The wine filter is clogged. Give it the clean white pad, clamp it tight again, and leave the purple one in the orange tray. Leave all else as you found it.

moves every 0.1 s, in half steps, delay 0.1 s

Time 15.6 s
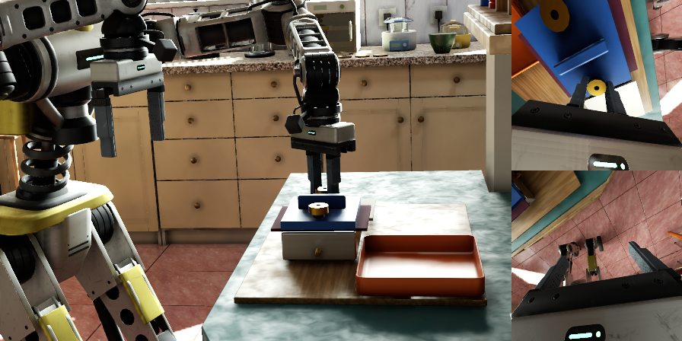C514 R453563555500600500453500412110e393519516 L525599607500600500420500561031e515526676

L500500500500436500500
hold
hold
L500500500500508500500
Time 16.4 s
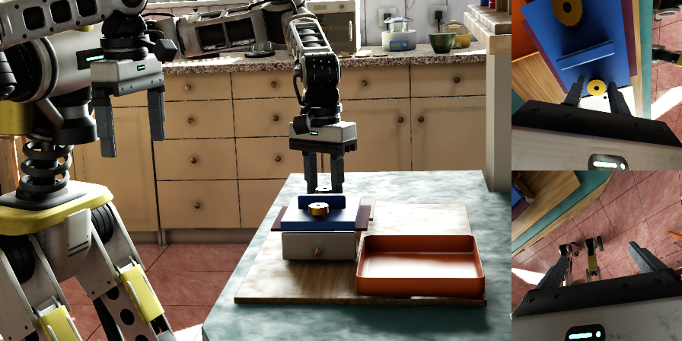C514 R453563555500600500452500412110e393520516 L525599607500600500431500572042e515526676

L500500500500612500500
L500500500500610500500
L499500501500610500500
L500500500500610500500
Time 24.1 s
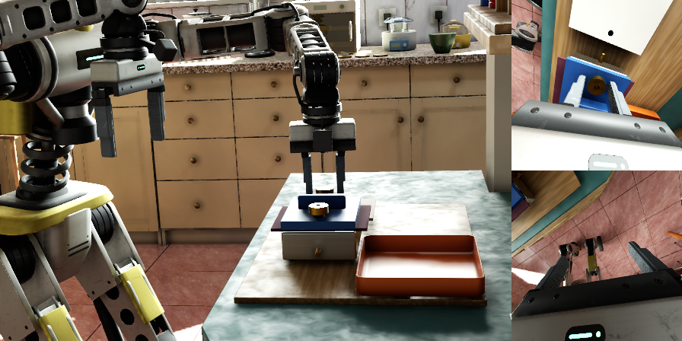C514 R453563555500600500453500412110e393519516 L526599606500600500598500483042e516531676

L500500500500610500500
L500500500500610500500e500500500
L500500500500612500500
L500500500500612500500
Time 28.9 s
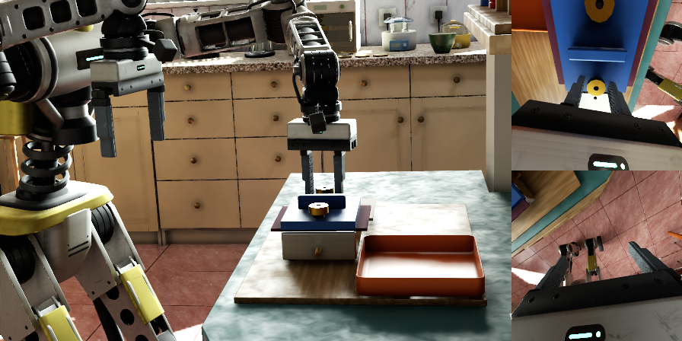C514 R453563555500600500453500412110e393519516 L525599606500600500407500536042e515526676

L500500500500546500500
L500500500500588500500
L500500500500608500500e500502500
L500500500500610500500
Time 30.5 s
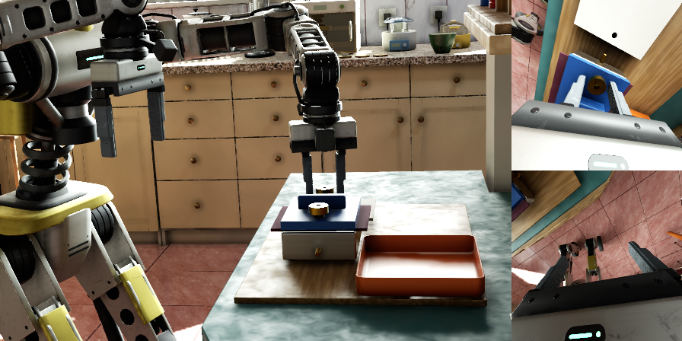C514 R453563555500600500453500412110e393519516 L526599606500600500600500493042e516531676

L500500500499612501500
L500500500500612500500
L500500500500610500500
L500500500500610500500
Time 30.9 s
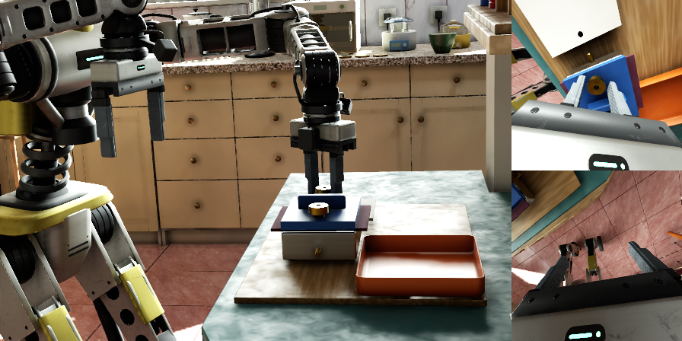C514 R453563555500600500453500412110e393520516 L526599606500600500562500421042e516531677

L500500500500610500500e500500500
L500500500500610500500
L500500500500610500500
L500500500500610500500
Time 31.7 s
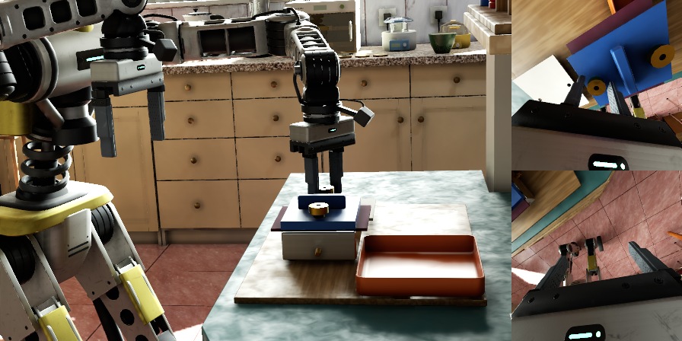C514 R453563555500600500453500412110e393520516 L525599606500600500417500445042e516533677

hold
hold
L500500500500500500460
L500500500500500500460
L500500500500500500460
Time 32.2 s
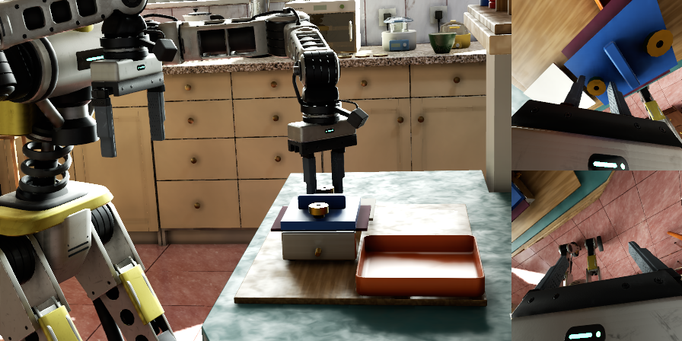C514 R453563555500600500453500412110e393520516 L525599606500600500412500453042e516533677

L500500500500500500490
L500500500500474500490e500494497
L500500500500430500490
L500500500500400500500
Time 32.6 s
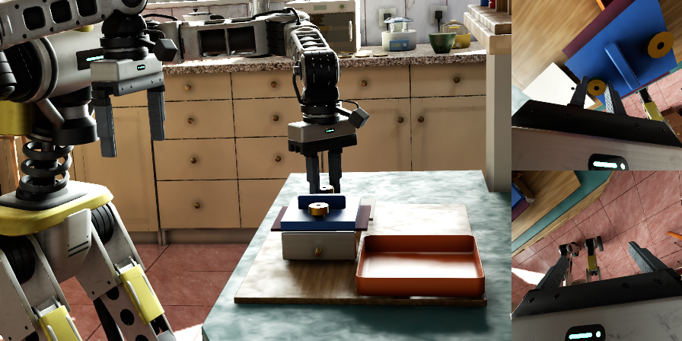C514 R453562555500600500453500412110e393519516 L526599606500600500415500447030e516533677

L500500500499392501500
L499500499499390501500e500492497
L499500499500388500500
L499500499500390500500
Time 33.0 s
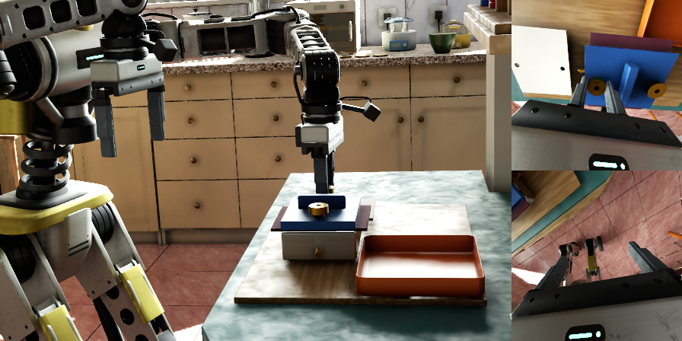C514 R453562555500600500453500412110e393519516 L526599607500600500478500402030e516532677

L499500499500390500500
L499500499500390500500
L499500499500390500500
L499500499499388499500
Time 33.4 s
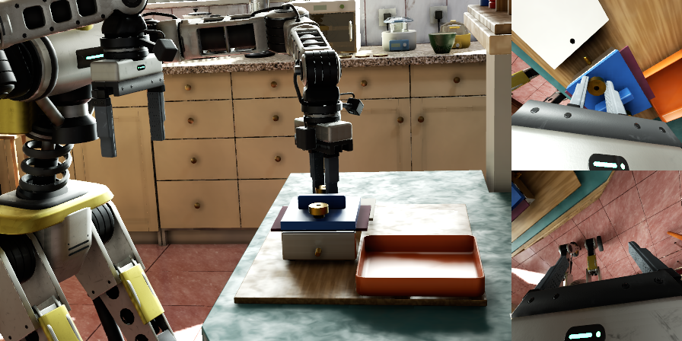C514 R453563555500600500453500412110e393519516 L526599607500600500557500418030e516531677

L499500499499388499500e500494497
L500500497500390500500
L500500497500390500500
L500500497500390500500
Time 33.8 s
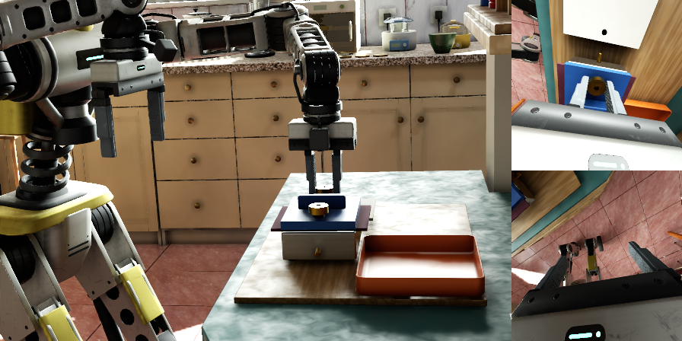C514 R453563555500600500452500412110e393519516 L525599607500600500599500488030e516530677

L500500497499390499500e499488499
L500500497499388499500
L501500499500388500500
L501500499500390500500
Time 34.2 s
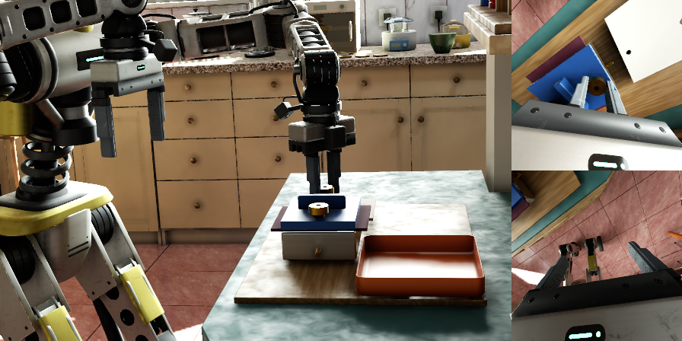C514 R453563555500600500453500412110e393520516 L525599607500600500576500566030e516529677

L501500499500390500500
L501500499500390500500
L501500499500388500500
L501500499500388500500
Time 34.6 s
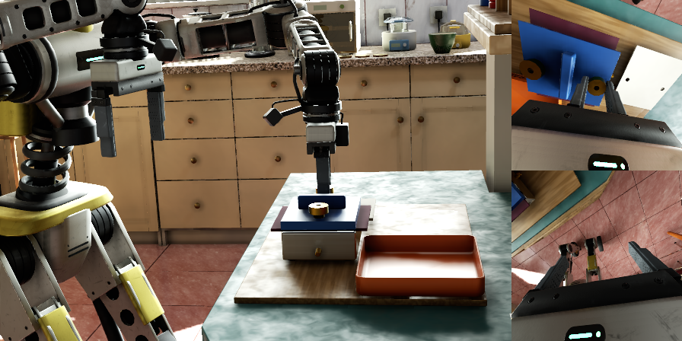C514 R453562555500600500453500412110e393520516 L525599607500600500503500600030e516528676

L501500499500390500500e499488496
L501500499500390500500
L500500500500388500500
L500500500500414500512
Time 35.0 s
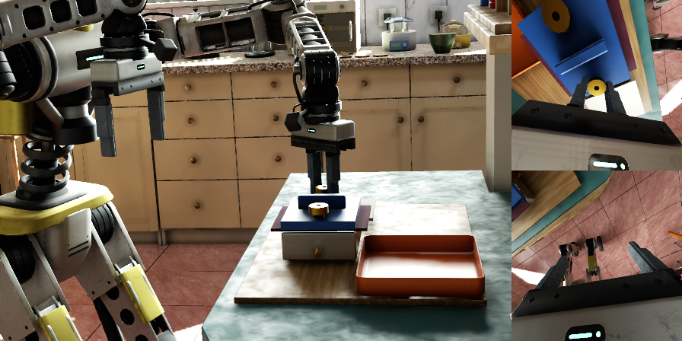C514 R453562555500600500453500412110e393519516 L525598606500600500428500569030e515526676

L500500500500458500500
hold
hold
L500500500500526500500
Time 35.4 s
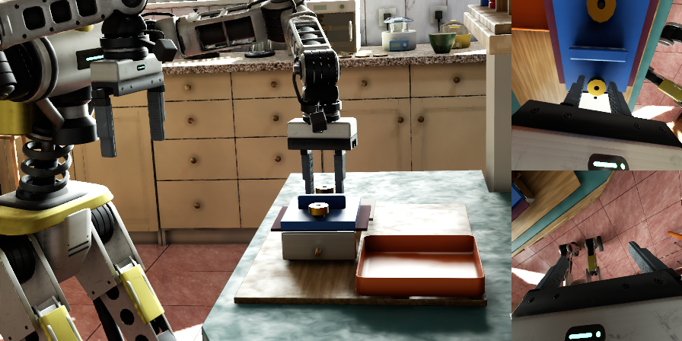C514 R453563555500600500453500412110e393519516 L525598606500600500406500535042e515525676

L500500500500570500500
L500500500501600501500
L501500501500610500500
L500500500500612500500
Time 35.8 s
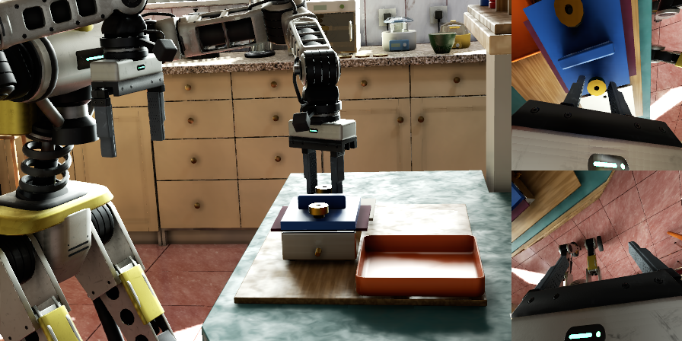C514 R453563555500600500453500412110e393519516 L525598606500600500431500572042e515527676

L500502500500610500500
L500500500500610500500e500502500
L500500500500610500500
L500500500500610500500
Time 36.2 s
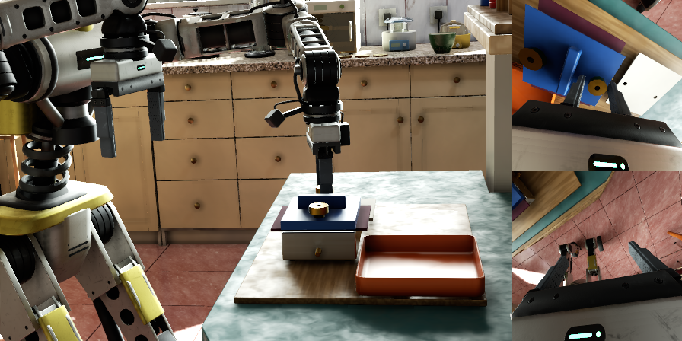C514 R453563555500600500452500412110e393520516 L526599606500600500507500600042e516528676

L500500500500612500500
L500500500500612500500
L500500500500610500500
L500500500500610500500e500502503
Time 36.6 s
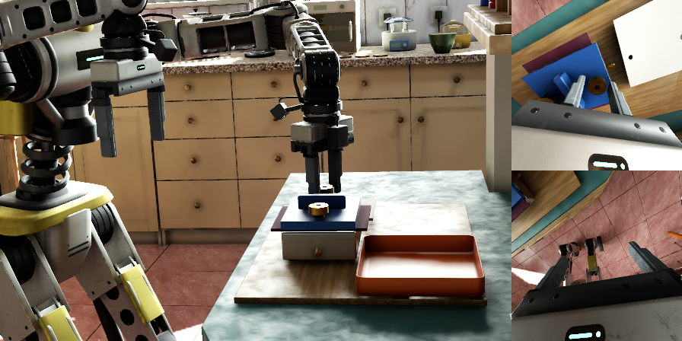C514 R453563555500600500452500412110e393520516 L525598606500600500579500561042e516530676

L500500500500610500500
L500500500500610500500
L500500500500610500500
L500500500500610500500
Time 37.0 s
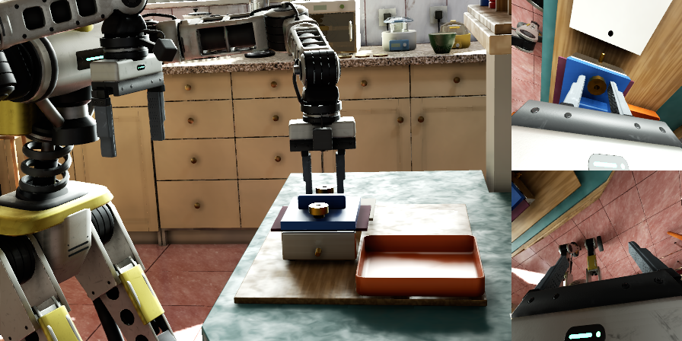C514 R453563555500600500453500412110e393520516 L525599606500600500599500483042e516531676

L500500500500610500500e500498500
L500500500500612500500
L500500500500612500500
L500502500501610501500
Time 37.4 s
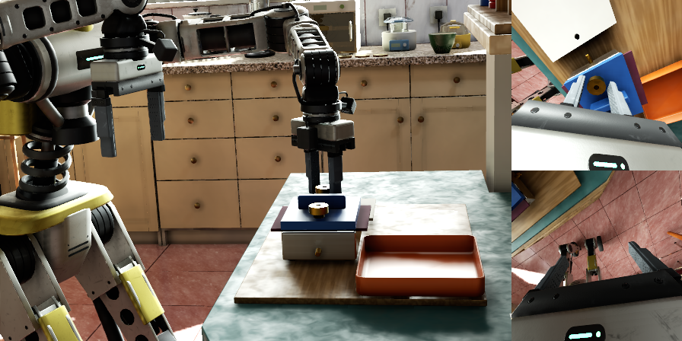C514 R453562555500600500453500412110e393519516 L525598606500600500553500415042e516531677

L500500500501610501500
L500500500500610500500
L500500500500610500500
L500500500500610500500
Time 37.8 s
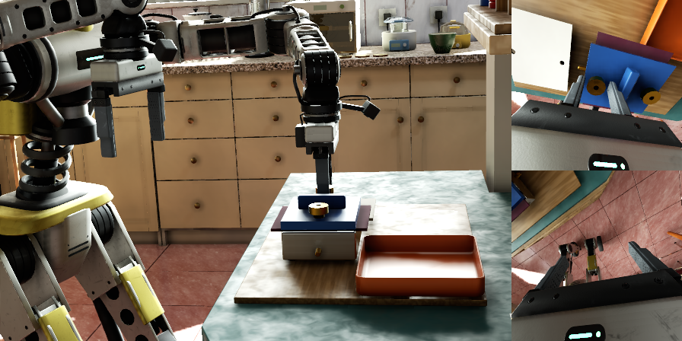C514 R453563555500600500453500412110e393519516 L526599606500600500473500404042e516532677

L500500500500612500500
L500500500500586500500e500496497
L500500500500542500500
hold
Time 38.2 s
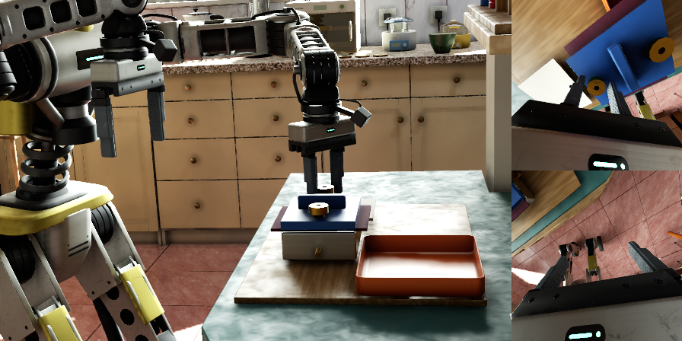C514 R453563555500600500453500412110e393520516 L525599606500600500414500449042e516533677

hold
L500500500500498500460
L500500500500498500460
L500500500500500500469
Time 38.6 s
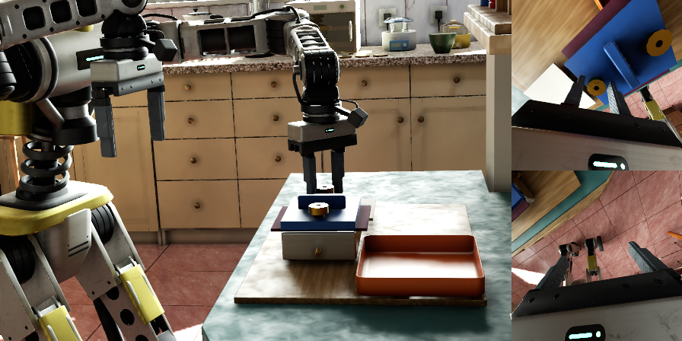C514 R453563555500600500452500412110e393520516 L526599606500600500412500453031e516532677

hold
L500500500500492500500
L500500500500454500500
L500498500500412500500
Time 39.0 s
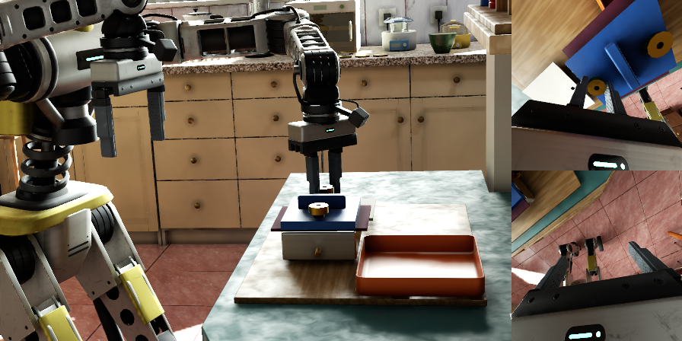C514 R453563555500600500453500412110e393520516 L526599606500600500415500447031e516532677

L500498500500394500500
L500498500500390500500
L500496500500388500500
L500496500500388500500e500492497
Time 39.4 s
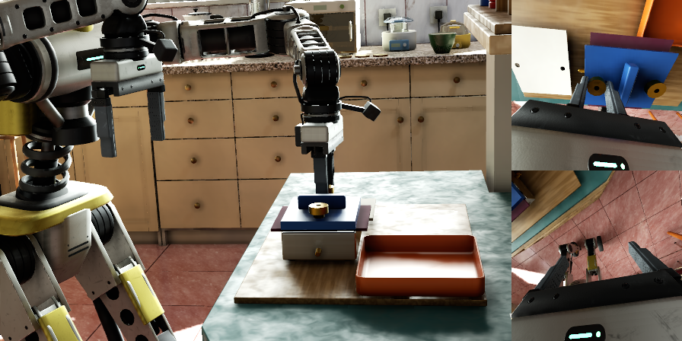C514 R453563555500600500453500412110e393520516 L526598607500600500478500402031e516532677

L499496499500390500500
L499494499500390500500
L499494499500390500500
L499494499500390500500e499490501
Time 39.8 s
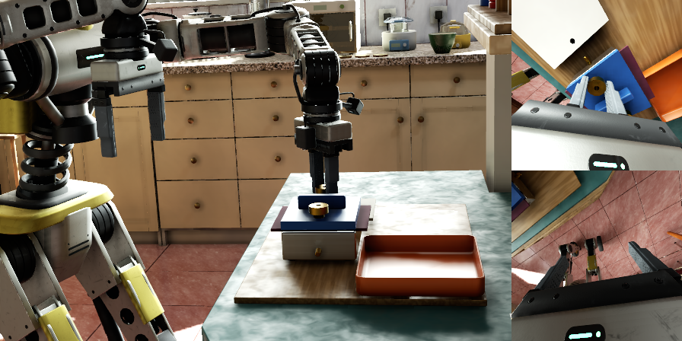C514 R453563555500600500453500412110e393519515 L526598607500600500558500418031e516531677

L499494499500388500500
L499494499500388500500
L499494499500390500500
L500494497500390500500
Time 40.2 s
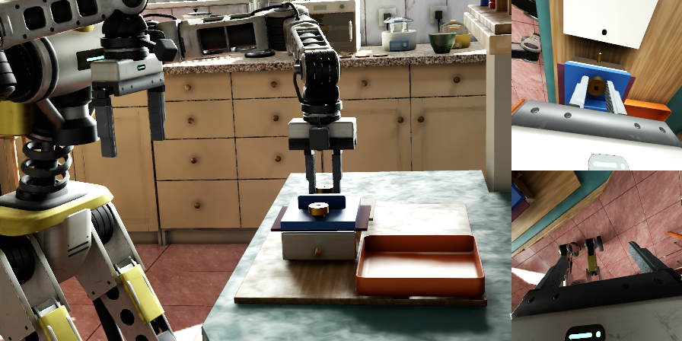C514 R453563555500600500453500412110e393520516 L525598607500600500599500488031e516530677

L500494497500390500500e499488499
L501494499499390499500
L501494499499388499500
L501494499500388500500
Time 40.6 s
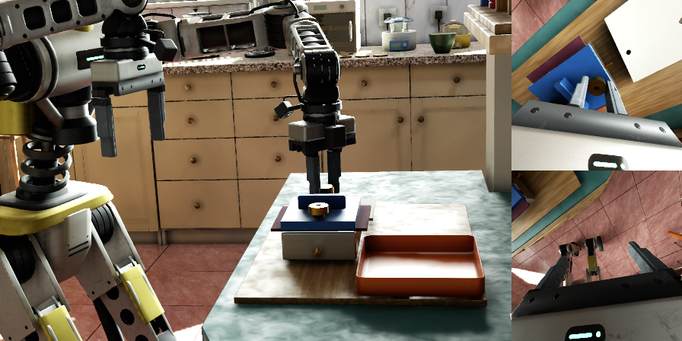C514 R453563555500600500453500412110e393519516 L525598607500600500576500565031e516529677

L501494499500390500500
L501494499501390499500
L501494499501388499500e497484497
L500496500500396500500
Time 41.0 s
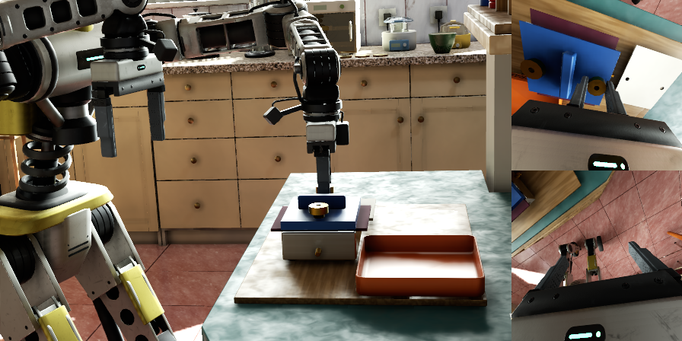C514 R453563555500600500453500412110e393519516 L525598606500600500502500600031e516528676

L500502500500436500500
L500502500500478500500
hold
hold
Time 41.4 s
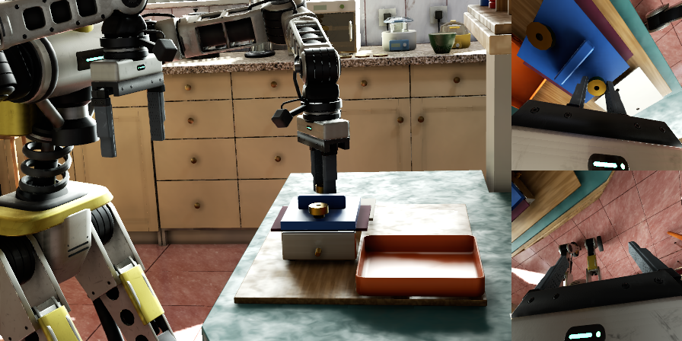C514 R453563555500600500452500412110e393520516 L525598606500600500464500593031e515526676

L501482501500504500500
L503462503500510500500
L519456510500528500500
L536462521500550500500
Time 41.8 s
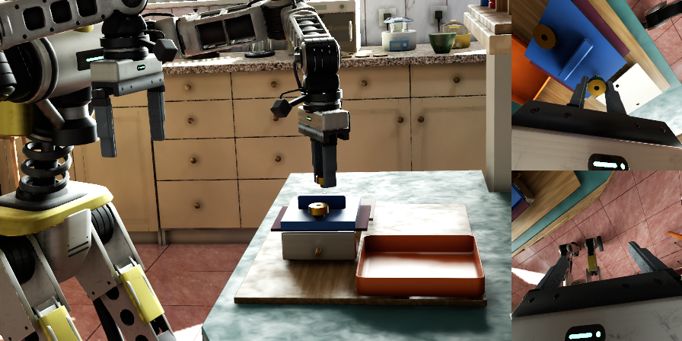C514 R453563555500600500453500412110e393520516 L527591607500600500474500597031e515524677

L556476532500572500500
L570490540500586500500
L583498547500590500500
L590500548500592500500
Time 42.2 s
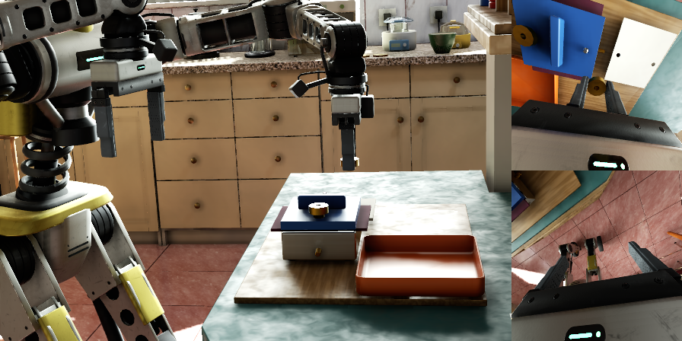C514 R453563555500600500453500412110e393520516 L542588615500600500533500594031e516525682

L584510545500594500500
L571522538500594497500
L554544530500594497500
L539564521500594500500
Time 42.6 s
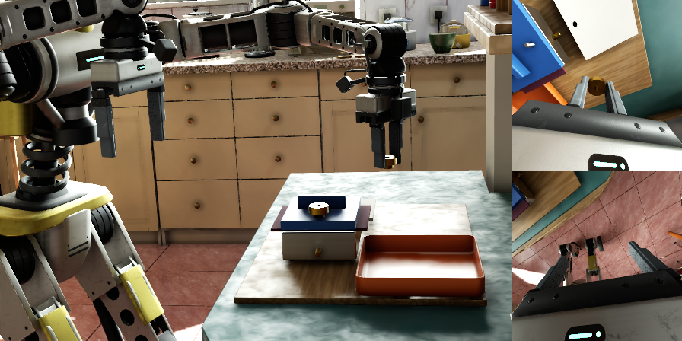C514 R453563555500600500453500412110e393520516 L557592623500600500581500558031e516529682

L520582511500590500500
L507588504499584499500
L500574500499566499500
L500554500501546499500
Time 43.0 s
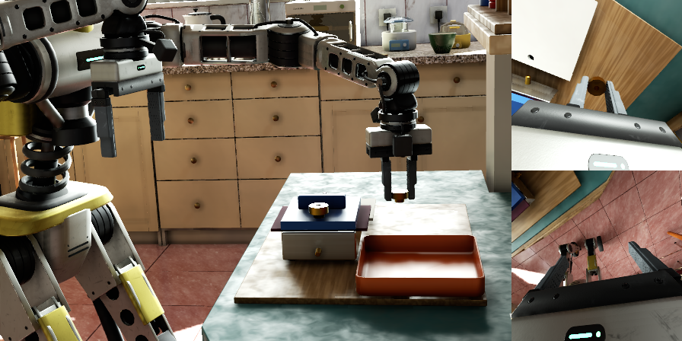C514 R453563555500600500453500412110e393520516 L561609625500600500600500498031e516539680

L499538499500524500500
L500526500500508500500
L500512500
hold
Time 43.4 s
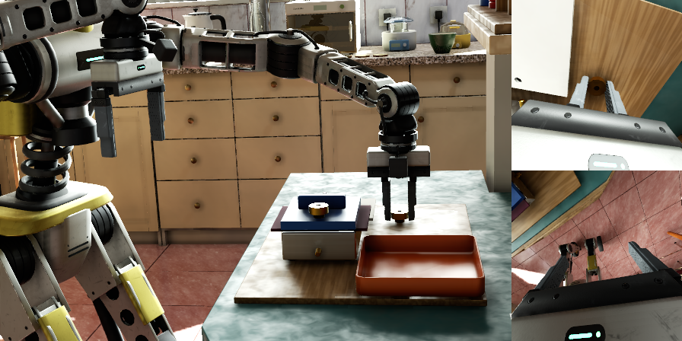C514 R453562555500600500453500412110e393520516 L561617625500600500598500482031e516544678

hold
L500502500500500500511
hold
hold
hold
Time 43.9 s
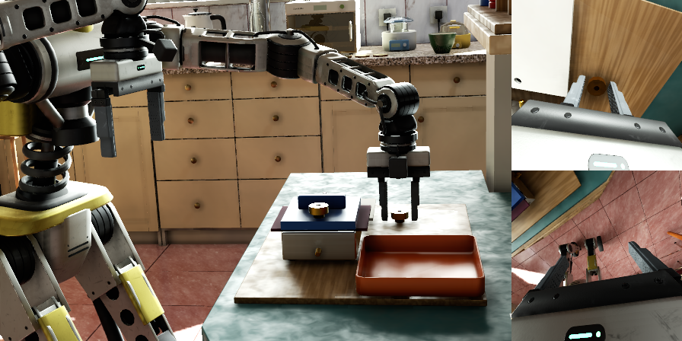C514 R453563555500600500453500412110e393520516 L561617625500600500598500482042e516544678

L500496500
L500480500
L500460500500504500500e502474510
L500438500500530500500e502462513
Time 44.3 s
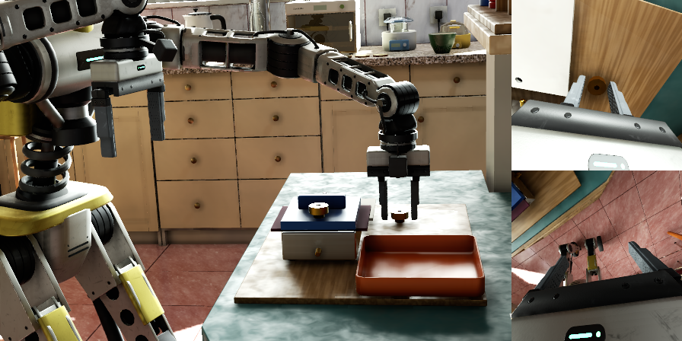C514 R453563555500600500453500412110e393520516 L561616625500600500598500482042e516543679

L499422499500558500500e503458511
L494410492500578500500
L484408482500590500500
L467428462501596501500
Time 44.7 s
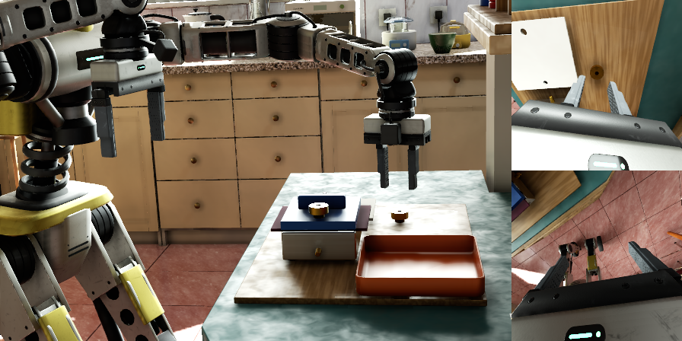C514 R453563555500600500453500412110e393520516 L560599624501600500584500446042e516534681

L451456444501598501500
L436482428500598500500
L428494416500596500500
L423500412501596501500
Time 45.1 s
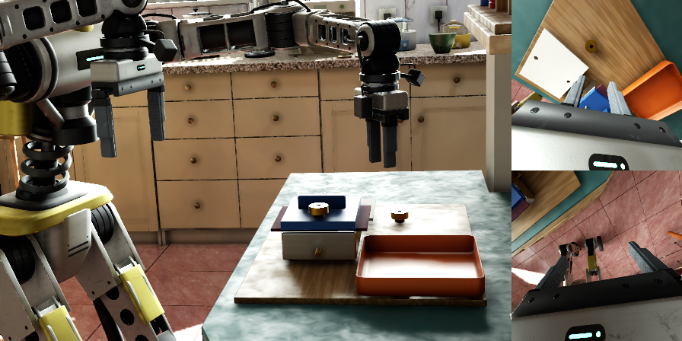C514 R453563555500600500452500412110e393520516 L550588613501600500526500404042e516529677

L422500411500596500500
L423500412500596500500
L428502416500594500500
L435504426500584500500
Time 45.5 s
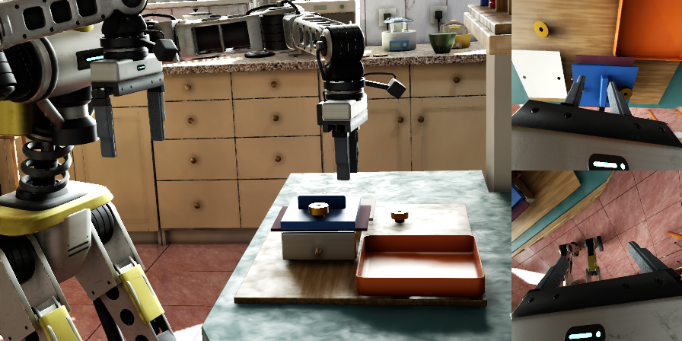C514 R453562555500600500453500412110e393520516 L531588592500600500447501415042e511530659

L447508440499572501500
L468522464499548501500
L488534486500522500500
L500524497500508500500
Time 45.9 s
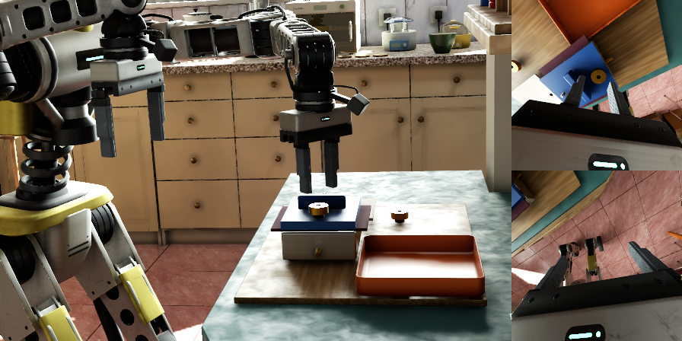C514 R453563555500600500453500412110e393520516 L521590581500600500416500446042e508532652

L500508500
L500500500
hold
hold
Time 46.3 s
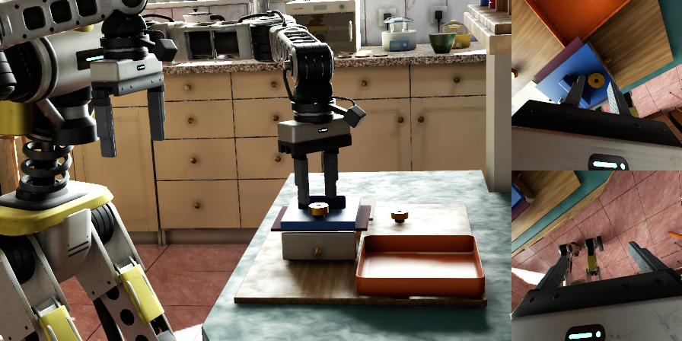C514 R453563555500600500453500412110e393520516 L521594581500600500414500449042e508533652

hold
L500512500
L500524500
L501528499
L500524500
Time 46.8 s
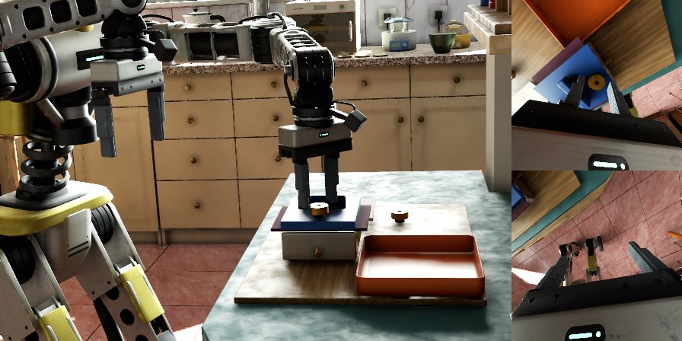C514 R453563555500600500453500412110e393520516 L521596581500600500414500448042e508535652

L499516501
hold
hold
L501500499500500500460
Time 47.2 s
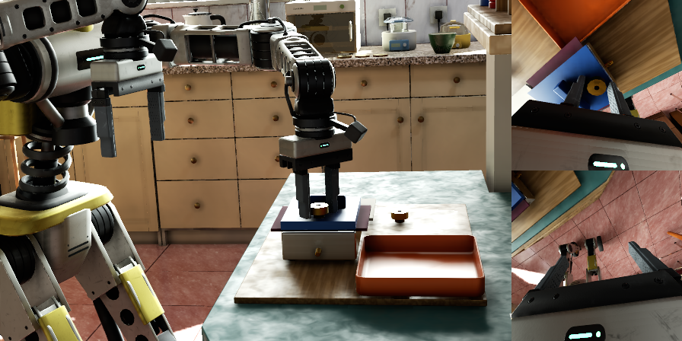C514 R453563555500600500453500412110e393520516 L521600581500600500414500448042e508537652

L501500499500500500460
L500500500500500500469
hold
L500500500500492500500
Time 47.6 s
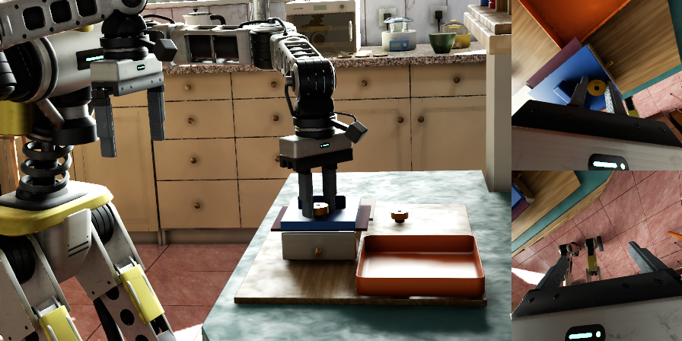C514 R453563555500600500453500412110e393520516 L521600581500600500414500448031e508537651

L500500500500454500500
L500498500500412500500e501490499
L500498500500394500500
L500498500500390500500
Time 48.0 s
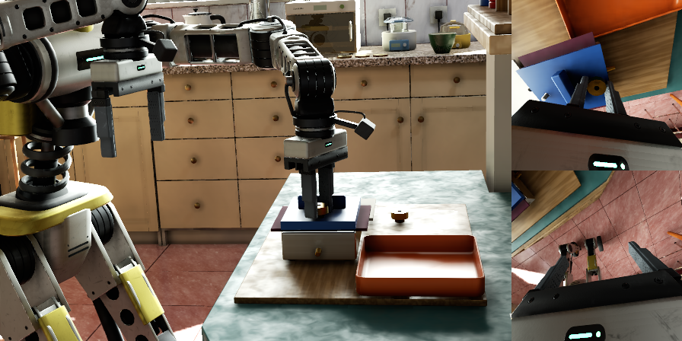C514 R453563555500600500453500412110e393520516 L521600581500600500445500417031e508536651

L500498500500388500500
L500498500500388500500
L500498500500390500500
L500498500500390500500
